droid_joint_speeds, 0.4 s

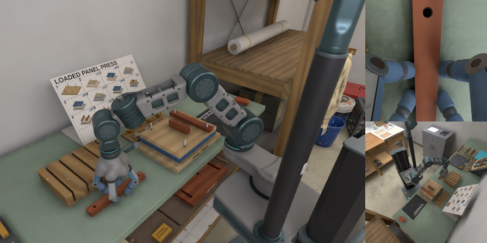R joints -5 -73 36 78 0 65 -73, 324 462 18, 0 0 -100, -87 49 0, 41, tips 0 -29 156, 31 0 157, 0 30 157, -30 0 157. Torso joints 546. Base. Camera -270 623 666, 69 -49 -54, -56 -82 2

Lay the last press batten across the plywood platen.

[-0.01, 0.02, -0.09, -0.02, 0.00, 0.11, 0.05, 0.84, 0.000, 0.000, 0.000, -0.003, 0.000, -0.001, 0.000, -0.002, -0.001, 0.000, 0.000, 0.000, 0.000, 0.000, 0.000, 0.000]
